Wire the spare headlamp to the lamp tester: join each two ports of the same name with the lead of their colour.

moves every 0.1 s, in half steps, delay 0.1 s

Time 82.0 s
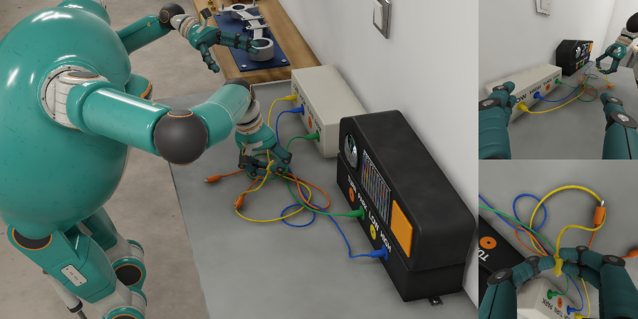C534 R504755619527594518408520535004t500488629i512509630m488511631e464682541 L485732717572522434433502426126t500575645i512426647m488426647e380754776

R536500444505534502500
R536502444505536504500
R536506444503536508500
R537504444503536508500
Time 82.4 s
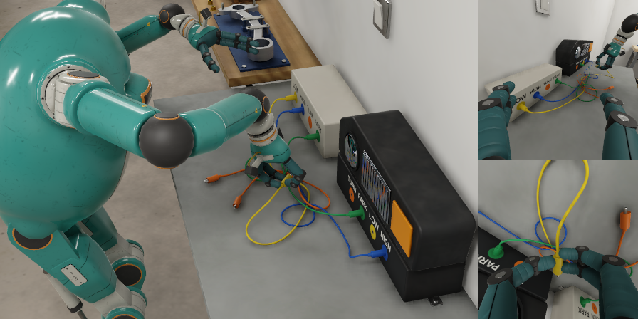C534 R512756606529595514421515559004t500488629i512509630m488511631e458680537 L485733717572522434433502426126t500575645i512426647m488426647e380754776

R537504446503536508500
R537506446502534510500
R538506449503534512500
R539508451503534512500
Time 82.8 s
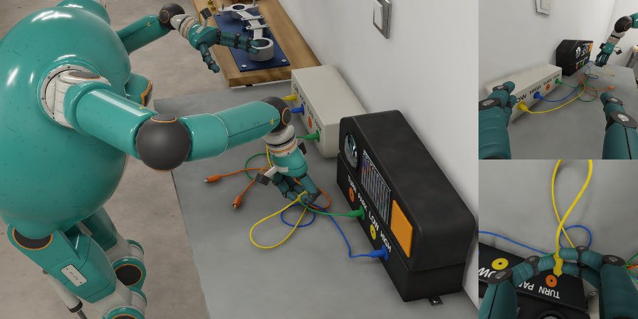C534 R520757594525596509438508578004t500488629i512509630m488511631e457681535 L485732717572522434433502426126t500575645i512426647m488426647e380754776

R539510451501534512500
R539512450501534513500
R543516451501532513500e523508517
R552526451500528511500e533512525
